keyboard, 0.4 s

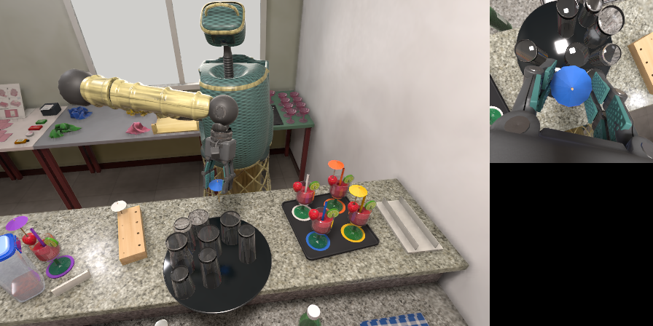R -99 580 645, -12 95 -30, -91 1 42, 53. Base. Camera 1954, -2 61 79, 100 2 0

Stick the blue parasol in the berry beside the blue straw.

> d97 r7 s9 e11 x3
